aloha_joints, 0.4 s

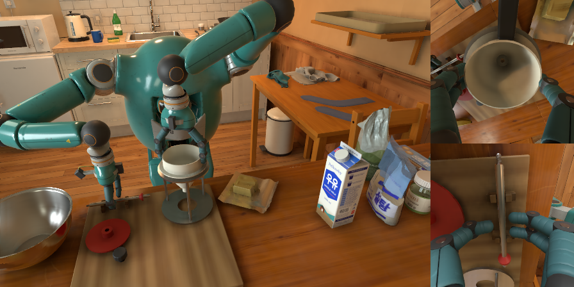R joints 61 73 -41 134 75 -94 -110, 367 -232 34, 0 1 -100, -100 -1 0, 21, tips 0 -21 130, 12 17 130, -12 18 130. L joints 149 40 -106 104 -58 67 141, 419 -18 197, -1 1 -100, 49 87 0, 102, tips 0 61 146, 12 -58 147, -12 -58 147. Torso joints 387. Base. Camera 1076 -58 609, -85 17 -50, 21 98 -3
[2.600, 0.706, -1.854, 1.823, -1.004, 1.162, 2.469, 0.81, 0.000, 0.061, 0.146, 0.012, -0.058, 0.147, -0.012, -0.058, 0.147, 1.057, 1.267, -0.710, 2.342, 1.311, -1.639, -1.913, 0.17, 0.000, -0.021, 0.130, 0.012, 0.017, 0.130, -0.012, 0.018, 0.130, 0.387, 0.000, 0.000, 0.000]

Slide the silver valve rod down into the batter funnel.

[2.589, 0.699, -1.862, 1.827, -1.017, 1.147, 2.476, 0.69, 0.000, 0.043, 0.147, 0.012, -0.044, 0.148, -0.012, -0.045, 0.148, 1.046, 1.262, -0.720, 2.338, 1.289, -1.628, -1.917, 0.06, 0.000, -0.015, 0.129, 0.012, 0.009, 0.131, -0.012, 0.010, 0.130, 0.387, 0.000, 0.000, 0.000]
